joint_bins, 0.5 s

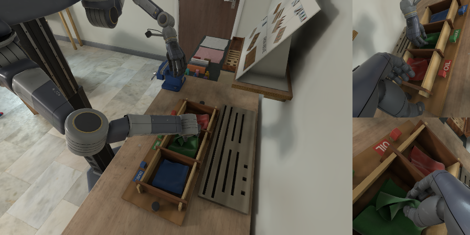R joints 8 70 -100 46 -64 53 109, 537 28 61, 1 -7 -100, -9 99 -7, 0, tips 16 41 123, 21 55 125, 4 55 125, -13 51 122, -28 52 109. L joints 95 98 -108 117 -59 35 133, 374 281 229, 6 -8 -100, -69 72 -10, 50, tips 15 -14 124, 21 -80 125, 4 -80 125, -12 -80 121, -28 -82 109. Torso joints 739. Base. Camera 653 -435 720, -23 64 -74, 94 35 1

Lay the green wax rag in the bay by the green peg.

133 111 145 117 142 128 95 0 128 128 128 128 128 128 128 128 128 128 128 128 128 128 128 128 128 128 128 128 128 128 133 128 128 128 128 128 128 128 128 128 128 128 128 128 128 128 128 128 128 128
